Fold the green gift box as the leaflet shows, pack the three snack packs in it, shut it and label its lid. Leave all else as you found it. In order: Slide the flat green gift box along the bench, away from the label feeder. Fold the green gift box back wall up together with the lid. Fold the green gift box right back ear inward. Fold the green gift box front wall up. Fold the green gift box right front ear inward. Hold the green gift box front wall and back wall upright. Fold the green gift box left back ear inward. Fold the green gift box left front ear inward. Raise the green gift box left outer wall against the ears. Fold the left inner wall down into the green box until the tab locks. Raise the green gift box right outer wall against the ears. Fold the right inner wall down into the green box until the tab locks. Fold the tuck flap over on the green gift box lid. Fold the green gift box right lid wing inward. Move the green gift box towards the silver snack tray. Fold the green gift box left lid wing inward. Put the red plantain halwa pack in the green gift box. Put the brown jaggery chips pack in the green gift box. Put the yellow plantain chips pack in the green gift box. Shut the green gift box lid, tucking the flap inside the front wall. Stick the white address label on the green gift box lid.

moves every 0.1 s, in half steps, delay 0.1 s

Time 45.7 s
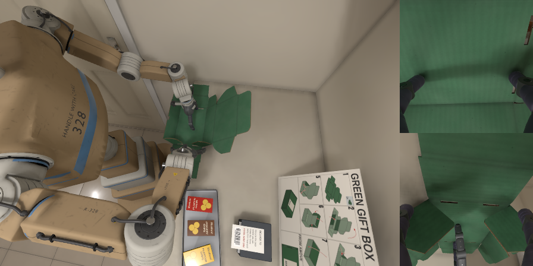C565 R478692319499588547400498501126t500426646i500574647e471596242 L484700364515599498513500599106t500561646i500439647e421636391

hold
hold
hold
Rt500496498i500504498
Rt500486492i500514493
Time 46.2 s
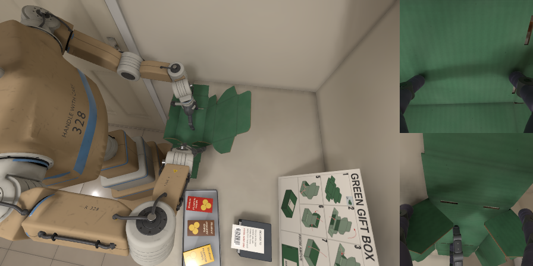C565 R478692319500589546400500499126t500425646i500574647e471596243 L484700364515599498513500599106t500562646i500439646e421636391

Rt500479485i500523486
Rt500479483i500523484
Li500507502
hold
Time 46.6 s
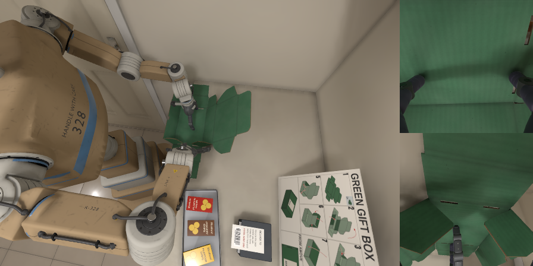C565 R478692319500589546400500499126t500402629i500597633e471596243 L484700364515599498513500599106t500562646i500439646e421636391

hold
hold
R506532515503500500500
R513560528510500500500 Lt500494501
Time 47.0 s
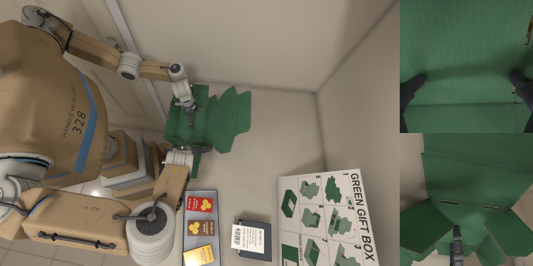C565 R478692320500589546400500499126t500399627i500602629e471596243 L484700364515599498513500599106t500562646i500439646e421636391

R508554536523500501500
R501524536534500500500
R494506529538500498500 Li500508503
R487500524538502498500
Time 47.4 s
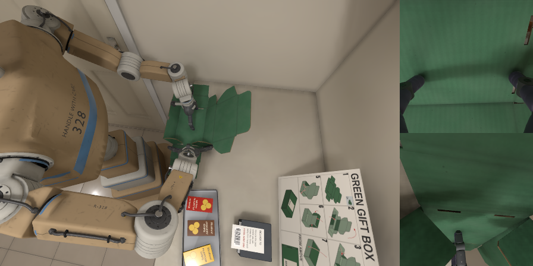C565 R480701327499580561400499499126t500399627i500602629e469608244 L484700364515599498513500599106t500561646i500439646e421636391

R476494517528504497500
R466490514519504496500
R469492522510514493500t500499500
R478496528504524492500t500501501i500499501
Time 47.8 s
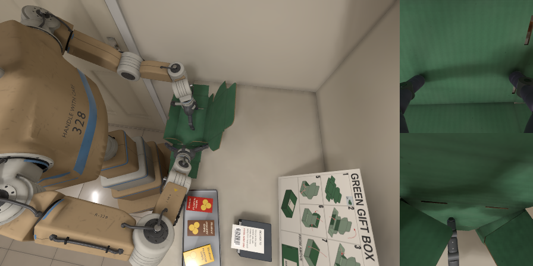C565 R475700331503568574400502503126t500399626i500602629e465615237 L484700364515599497513500599106t500562646i500439647e421636391

R488498521501518494500t500504503i500495504
R495496511500506500500t500508505i500490507
R502494503t500511508i500484511
R504492502500500503500t500510507
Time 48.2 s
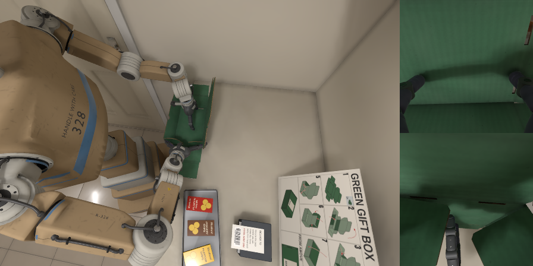C565 R474700333513567573401504513126t500402628i500597632e464619237 L484700364515599497513501599106t500562646i500439647e421636391

R506490501500500503500t500510507i500487507
R506490501500500503500
R506490501500500503500t500513509i500486505
R506488501501498504500
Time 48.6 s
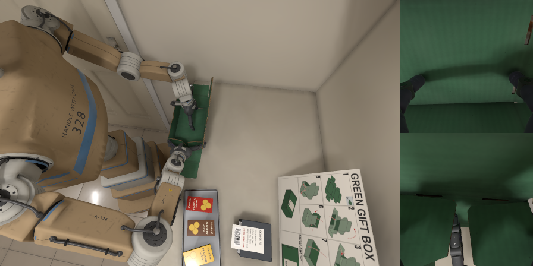C565 R475699332512567574401502514126t500410634i500585639e464618236 L484700364515599497513501599106t500562646i500439647e421636391

R503486500t500510506i500491503
R503488500500498503500t500508505i500492504 Li500507502
R501488502t500517509i500483509e508484504
R500488503t500510506i500489506
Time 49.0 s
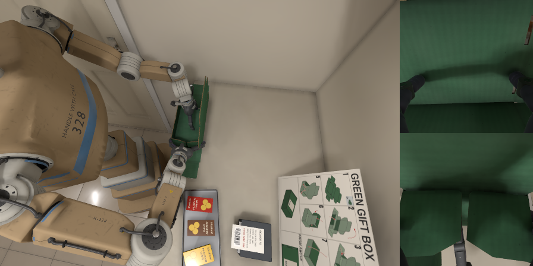C565 R476697331510567574401500513126t500419641i500578642e464616235 L484700364515599497513501599106t500562646i500439647e421636391

R498486504t500502500i500496501
R499486506t500501500i500498501
R499488506t500506503i500491504 Lt500494502
Rt500512506i500483507
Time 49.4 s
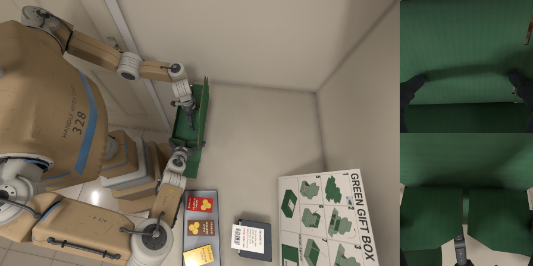C565 R476696331510567574401500513126t500419641i500579642e465614235 L484700364515599498513500599106t500562646i500439646e421636391

Ri500482506
Rt500514506i500481507
R499494506i500482506 Lt500494501
Rt500513505
L485518503
R499498506 L483490500501504492500
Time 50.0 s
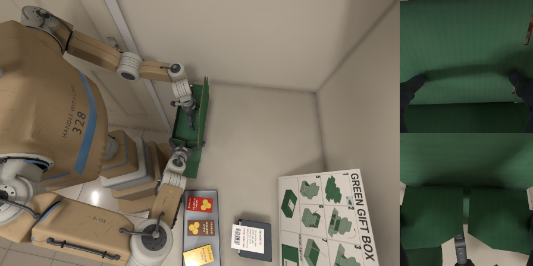C565 R476696331510567574401500513126t500420642i500578643e465614235 L484700364515599498513500599105t500561646i500439646e421636391

R499502506 L481462501502504482500
L489458505502500482500t500499500i500502501e475526489
Lt500504499i500496499e490510493
Lt500505499i500494499
